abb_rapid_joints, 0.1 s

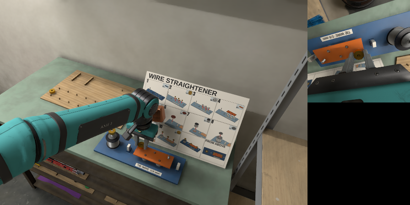R joints 39 -3 114 0 70 -16, 483 -339 64, 0 0 -100, 39 92 0, 28. Camera -41 -347 763, 74 -4 -67, 1 -100 7
MoveAbsJ [38.8,-3.4,113.6,0.1,69.9,-15.9], vmax, fine, tool0;
g_MoveTo 28.5;

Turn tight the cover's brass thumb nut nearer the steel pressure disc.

MoveAbsJ [38.9,-3.4,113.6,0.2,69.9,15.4], vmax, fine, tool0;
g_MoveTo 20.4;
